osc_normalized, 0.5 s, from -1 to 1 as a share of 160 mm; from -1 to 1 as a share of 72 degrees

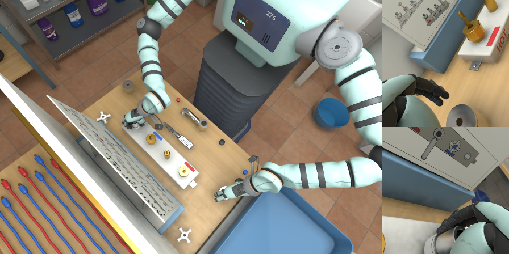R 523 -114 54, 0 0 -100, 77 -63 0, 34, tips 13 16 105, 20 61 106, 5 63 106. L 451 318 63, 0 0 -100, -93 36 0, 67, tips 13 1 105, 20 -79 106, 5 -79 106. Base. Camera 653 234 881, -32 -22 -92, -71 70 9

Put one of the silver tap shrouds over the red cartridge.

[-0.016, 0.008, 0.001, 0.004, -0.005, 0.664, -0.03, 0.000, -0.005, 0.000, 0.002, 0.020, 0.000, 0.000, 0.006, -0.003, 0.000, 0.000, 0.000, 0.000, 0.000, 0.000, -0.67, 0.000, 0.000, 0.000, 0.000, 0.000, 0.000, 0.000, 0.000, 0.000, 0.000, 0.000, 0.000]
